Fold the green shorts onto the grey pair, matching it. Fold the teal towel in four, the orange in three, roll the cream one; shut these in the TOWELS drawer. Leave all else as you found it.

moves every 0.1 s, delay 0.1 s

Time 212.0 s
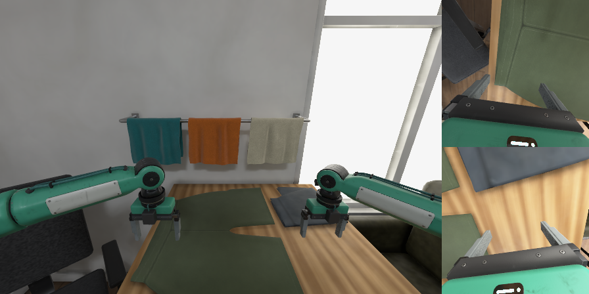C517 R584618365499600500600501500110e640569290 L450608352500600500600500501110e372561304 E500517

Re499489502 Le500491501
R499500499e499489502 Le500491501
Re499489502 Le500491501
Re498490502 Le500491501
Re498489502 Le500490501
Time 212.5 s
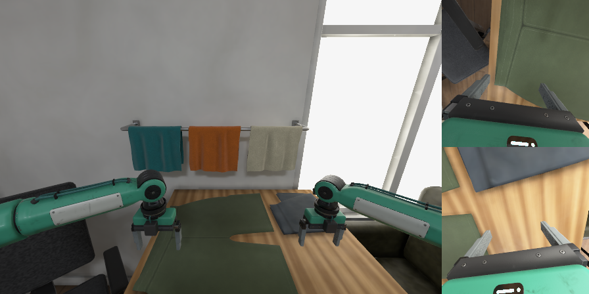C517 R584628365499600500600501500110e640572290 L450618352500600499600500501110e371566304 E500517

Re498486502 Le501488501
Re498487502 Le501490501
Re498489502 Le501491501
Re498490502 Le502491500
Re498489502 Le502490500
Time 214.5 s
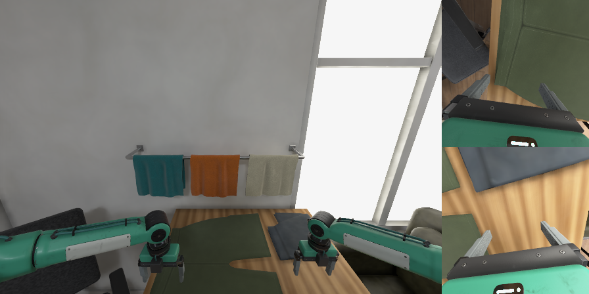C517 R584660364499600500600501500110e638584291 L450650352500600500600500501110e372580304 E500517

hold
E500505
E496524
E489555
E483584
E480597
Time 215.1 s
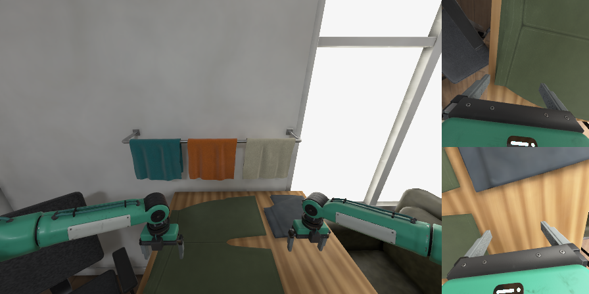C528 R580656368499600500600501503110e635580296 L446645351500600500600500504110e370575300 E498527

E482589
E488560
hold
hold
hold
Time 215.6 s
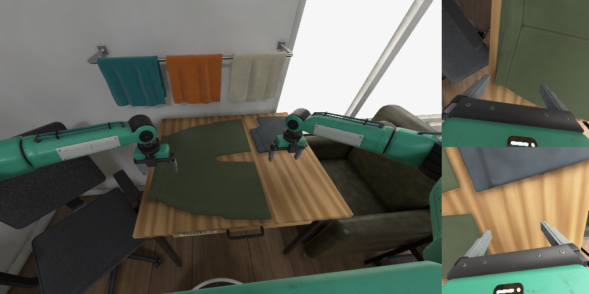C546 R571648375499600500600501509110e631572307 L438638350500600500599500510110e365567295 E494546

hold
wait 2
R498499495500495500495 L499500498500505500495
R495499491500490500491 L498501497500510500491
R493499487500487500500 L498502497500513500500
R492499485500486500495 L497502497500514500495
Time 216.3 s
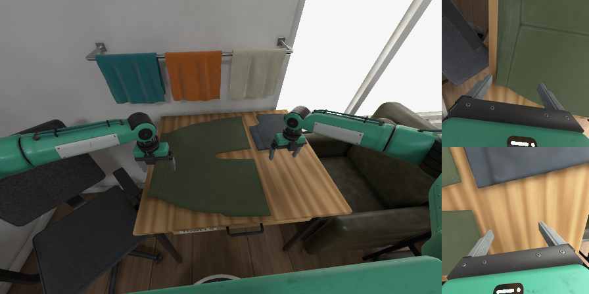C546 R569648373499600500598501519101e631572306 L438638350500600499600500501101e365567295 E494546

R491499483500485500500 L497502496500515500500
R489499481500485500495 L497503496500516500495
R488499479500484500500 L496503496500517500500
R488499478500483500496 L496503496501517500496
R487499477500482500500 L496503495501517500500
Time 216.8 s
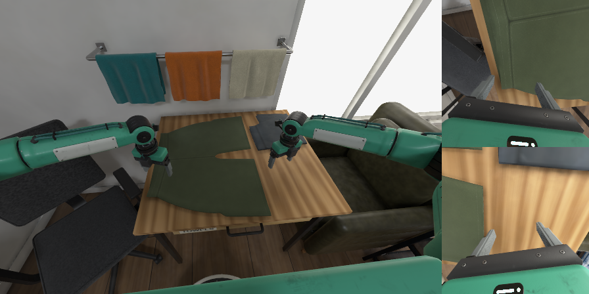C546 R564648363500600500589500546087e633572305 L436640348500600499596500472087e363568293 E494546

R486499476500482500495 L496504495500518500495
R486500475500482500500e499498501 L495504495500518500500e498499498
R486500474500482500496 L495505495500518500496e498498498
R485499474500482500500 L495505495500518500500
R485500474500482500495 L496504495500519500495
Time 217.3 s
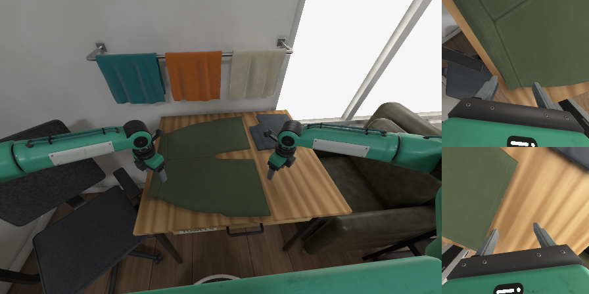C546 R557649352500600500571500571078e634572304 L434643346500600500583500444078e362568291 E494546

R485500474500481500500 L496504495500519500500
R485499474500481500495 L495504495500519500495
R486499475500482500500 L495504495500518500500
R486500476500482500496 L495504495500518500496
R487500476500482500500 L496504495500518500500
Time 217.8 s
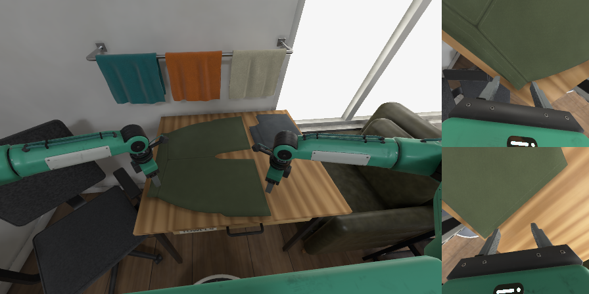C546 R548649337500600500540500592064e632573305 L431646344500600500556500417064e360569289 E494546

R487500477500483500495 L496504495500517500495
R488500479499484500500 L497504495500516500500e498499498
R489499481500484499496 L497503496500515500495e498496499
R491499483500485500500e493497507 L497502497501515500500
R492500484500486500495e494498506 L497502497500514500496
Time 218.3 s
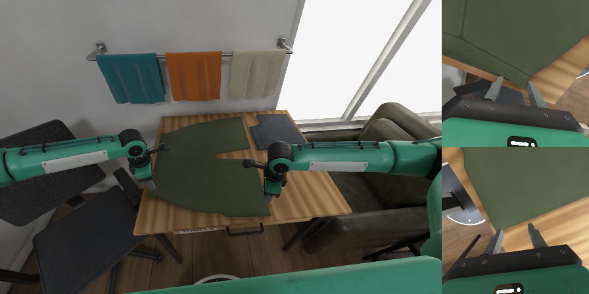C546 R542649326500600500509500600055e630573308 L429648342500600500528500404054e359568288 E494546

R493499487500487500500 L498501497500513500500
R494500488500488500500 L498501497500512500500
R497499493500493500500 L499500498
L500500499500502500500
hold
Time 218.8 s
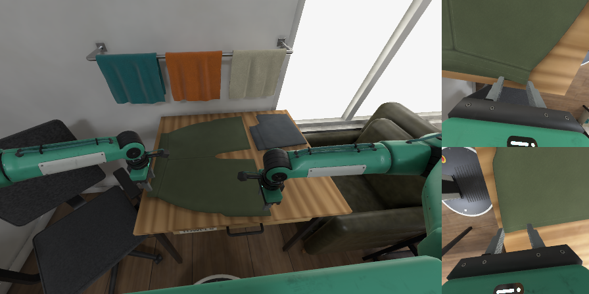C546 R539649321500600500491500600050e628573309 L428649341500600500510500400050e358568287 E494546

R500499500500500500500
hold
hold
L500498498
R500499498
hold
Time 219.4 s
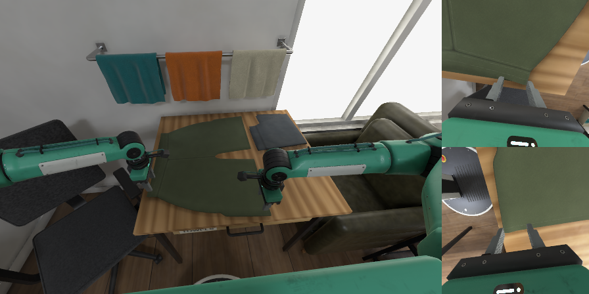C546 R539649321500600500491500600050e628573309 L428649341500600500509500400050e358568287 E494546

hold
hold
R501503499 L501502498
R501506499 L502506498
R501510499 L502510497
R501512499 L502512497
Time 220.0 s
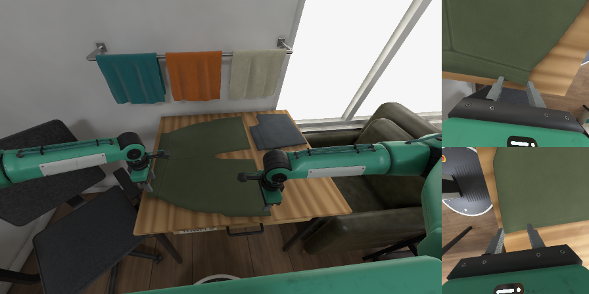C546 R539651321500600500491500600050e628575309 L429651341500600500510500400050e359569287 E494546

R502513499 L502513497
R502513499 L502513497
R502511499 L501511497501501500500
R501509499 L501508498
L501504498
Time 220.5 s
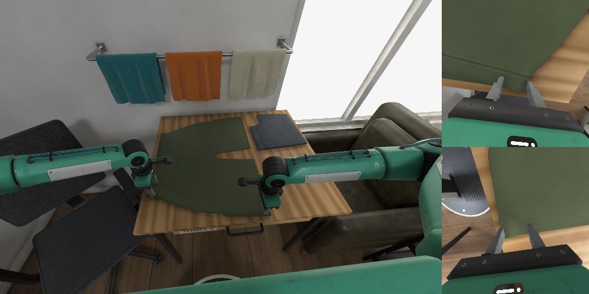C546 R540658321500600500491500600050e628578309 L430658340500600500509500400050e359572288 E494546

hold
R500499499
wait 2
R500500499 L500500499
R500501499 L500501499
R500502499 L500502499
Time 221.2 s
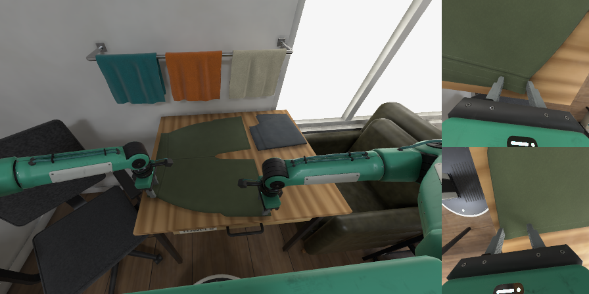C546 R540659321500600500491500600050e628578309 L430659340500600500509500400050e360573288 E494546

R500502499 L500502500
R500502500 L500502500
R500502500 L500502499
R500502499 L500503498
R500502499 L501503499
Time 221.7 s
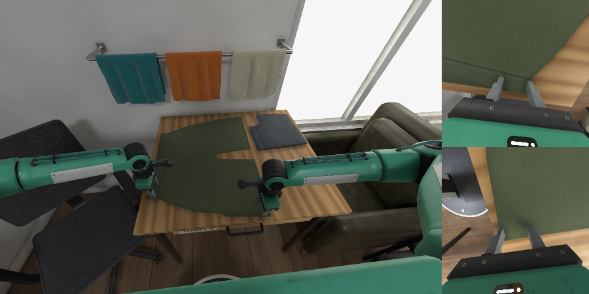C546 R540660321500600500491500600050e627579309 L430660340500600500509500400050e360573288 E494546

R500502499 L501502499
R500502499 L500502499
R500502499
R500502499
hold
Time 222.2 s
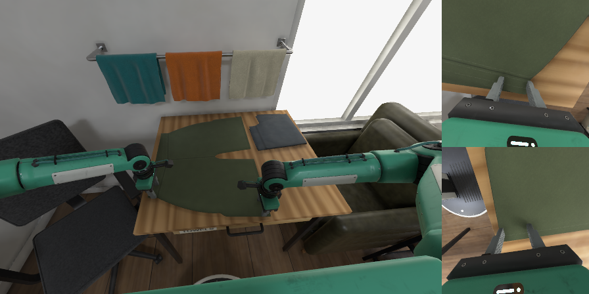C546 R540661321500600500491500600050e627580309 L430661340500600501509501400050e360574288 E494546

hold
R500502499499500500495 L500502499500500500494
hold
hold
R501501499 L500502498
R501501499500500500494 L500502498499500500495
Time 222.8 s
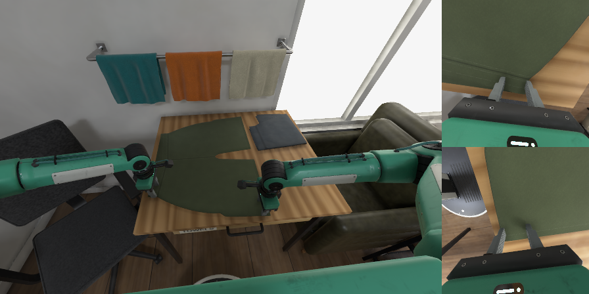C546 R540661322500600500491500600046e627579309 L430661340500600501509501400045e360574288 E494546

hold
R500502498
hold
R501502498500500500495 L500502498500500500494
hold
R501501498 L500503498
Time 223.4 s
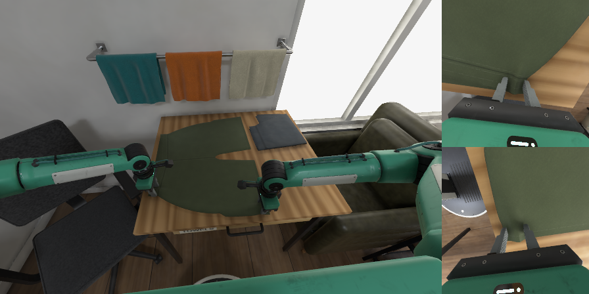C546 R540661321500600500491500600036e627580309 L430661340500600501509501400035e360574288 E494546

hold
R501502499499500499494 L500502498499499500495
hold
R500502499500500500500
hold
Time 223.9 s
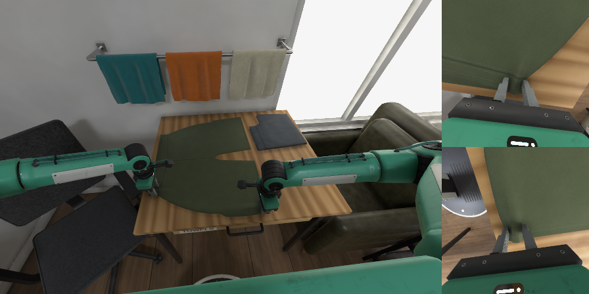C546 R540661322500600500491500600030e627580309 L430661340500600501509501400031e360574288 E494546

R501502499500500500495 L500502498500500500494
hold
hold
hold
R501502498499500500495 L500503498499500500494
hold
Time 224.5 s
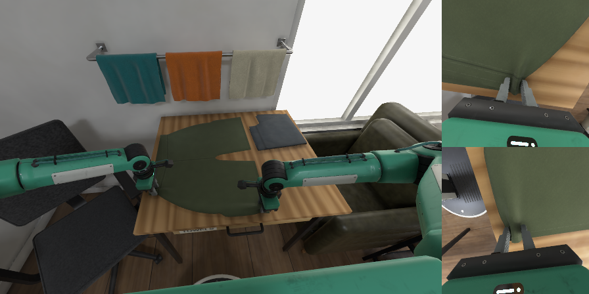C546 R540661322500600500491500600021e627580309 L430661340500600501509501400020e360574288 E494546

R501502498500500499500 L500502498
hold
R501502498500500500494 L500502498500500500495
hold
hold
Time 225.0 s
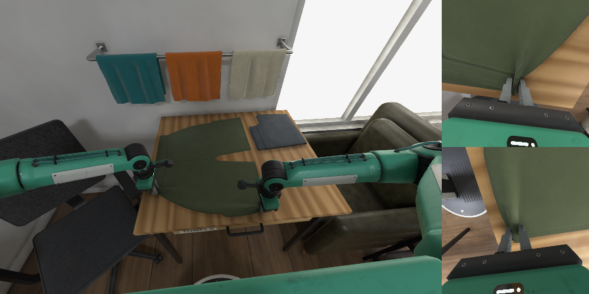C546 R540661321499600501491499600016e628580308 L430661340500600501509501400016e360574288 E494546

R501502499499500499500
R501502498499500499494 L499503498499500500494
hold
R501502498 L500502498
hold
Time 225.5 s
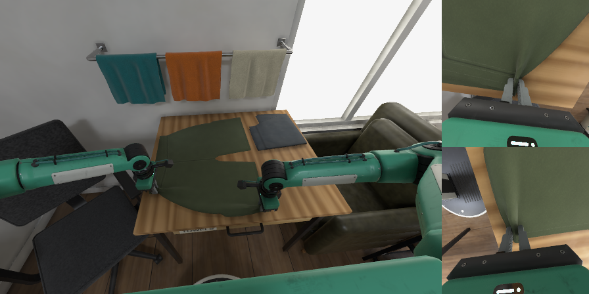C546 R540661322500600500491500600013e627580309 L430661340500600501509501400011e360574288 E494546

R501502498500500500494 L499502499500500500496
L499502499500500500504
hold
R501502498499500499500
R501502498499500499494 L500502498500500501490
hold
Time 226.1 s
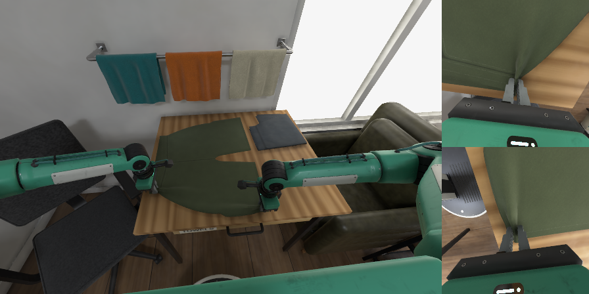C546 R540661322500600500491500600011e627580309 L430661340501600501509501400008e360574288 E494546

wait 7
R501503498
hold
hold
R501499497 L499500498
R501496497 L499496498
R501492497 L500492497
R501488496 L500490497
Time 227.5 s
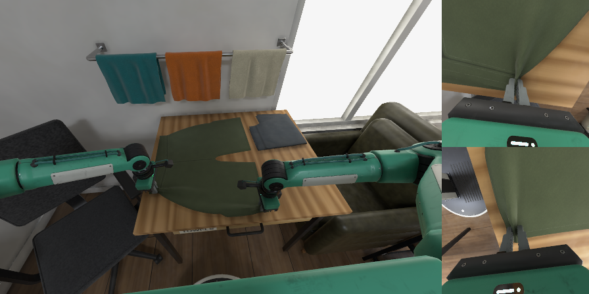C546 R540660321500600500491500600011e628579308 L430659339500600501509501400006e359573287 E494546

R501487496 L500489496
R500488496 L500489496
R501491493 L500491493
R501493489 L500493490
R502493485 L501493485
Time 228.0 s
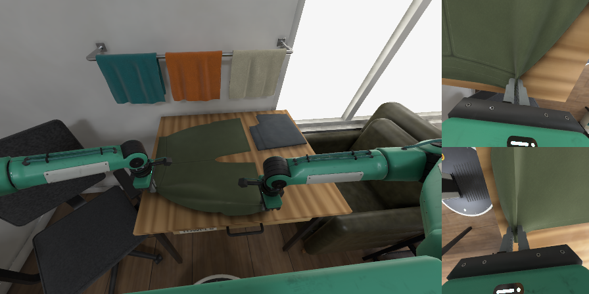C546 R540655318500600500491500600011e629577308 L430655337500600501509501400006e358571285 E494546

R502493483 L502493482
R502494481 L502494480
R502495479 L502494479
R503495478 L502494478
R503495478 L502494478
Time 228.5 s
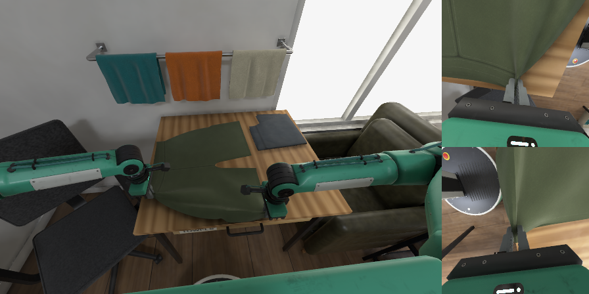C546 R541652309500600500491500600011e631577305 L431652328500600501509501400006e354570281 E494546

R502495478 L502495478e494496493
R502495479 L501495479
R502496481 L501495481
R502496483e503499499 L502496483
R502497486e501498500 L502497486
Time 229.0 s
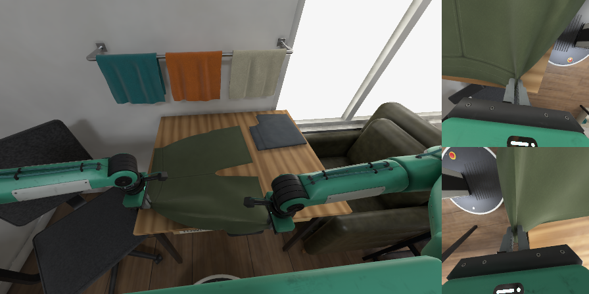C546 R542650300500600500491500600011e632578304 L432649318500600501509501400006e352569278 E494546

R502497489 L501497489
R501498493
L500499497
hold
hold
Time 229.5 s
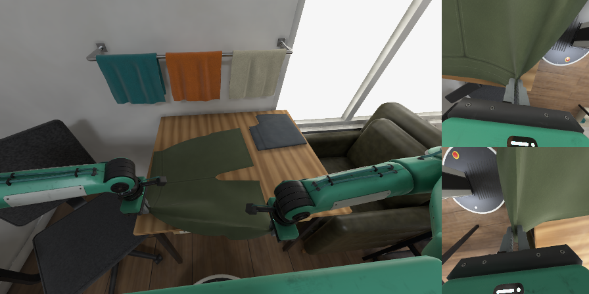C546 R542649295500600500490501600011e633578304 L432649314500600501509501400006e351569277 E494546

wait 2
R500499500
R500495503 L500497501
R499490507 L499496503
R499485511 L499494504
R498482513 L499493505
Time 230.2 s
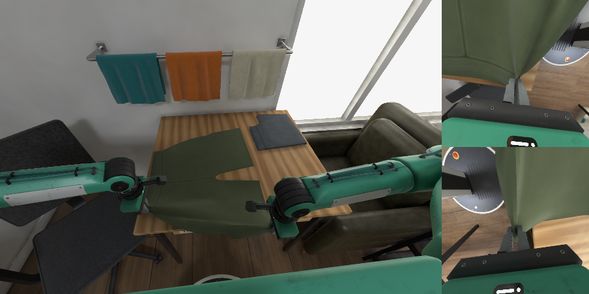C546 R542646297500600499491501600011e633575305 L432648315500600501509501400006e351569277 E494546

R498480515 L499492506
R497478518 L498491507
R497476520 L498491507499500500500
R497475520 L498490508
R497473521 L499490508
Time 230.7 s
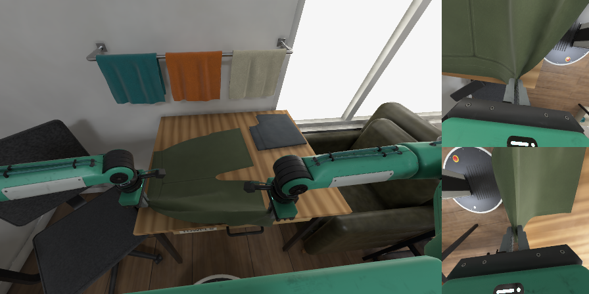C546 R541636306500600499491501600011e632570306 L431644318500600500509500400006e351567277 E494546

R497473522501500500500 L499490508
R497474521e498484505 L498490508
R497474520e497485505 L498490508
R498475520e495486505 L498490508500499500500
R498477519 L498491507
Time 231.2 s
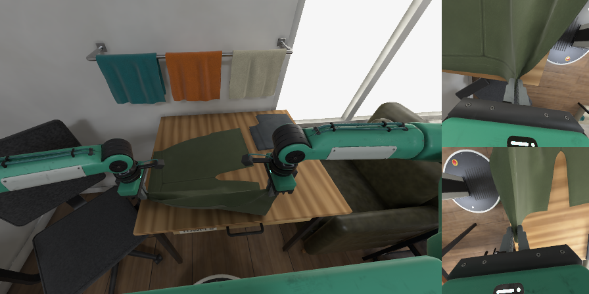C546 R539621319500600500490500600011e631560309 L431639323500600500509500400006e352565279 E494546

R498479517 L499492506
R498481514 L499492505
R498484511 L499494504
R499488509 L499495503
R499493505
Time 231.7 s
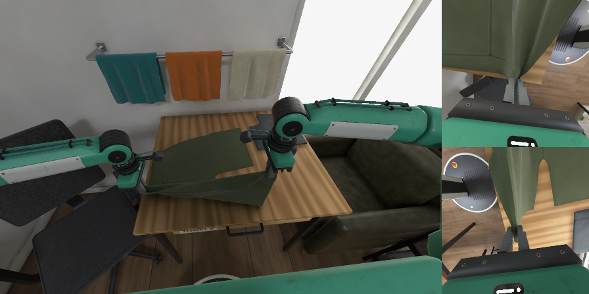C546 R538611327500600500491500600011e629556310 L430635326500600500510500400006e352563279 E494546

L500498500
hold
hold
hold
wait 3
B506500500
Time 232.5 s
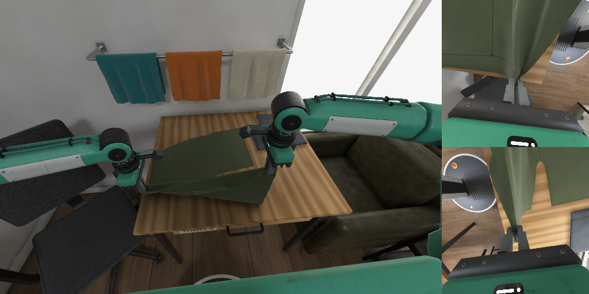C546 R538610328500600500491500600011e628556311 L430634327500600500510500400006e352563279 E494546

B518500500
B531500500
B540500500
B547500500
B549499500
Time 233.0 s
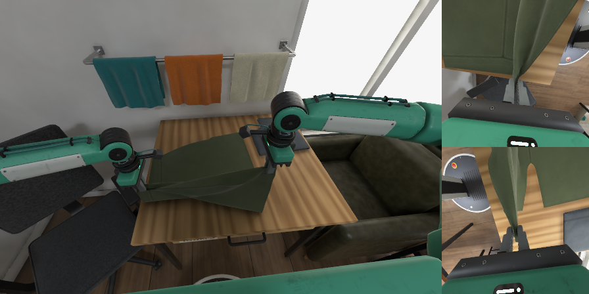C546 R538610329500600500491500600011e628556314 L430635328500600500510500400006e352563283 E494546

B545499500
B538500500
B528500500
B515500500
hold
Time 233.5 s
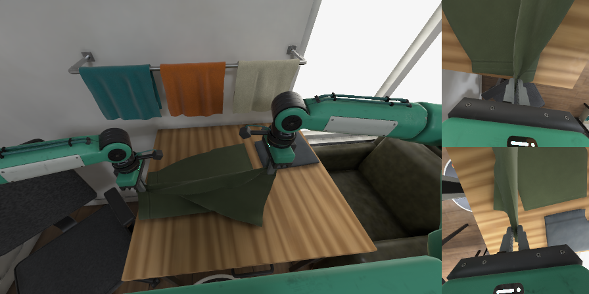C546 R538610328500600500491500600011e629556310 L430634326500600499510499400006e352563278 E494546

hold
hold
hold
hold
L500499500
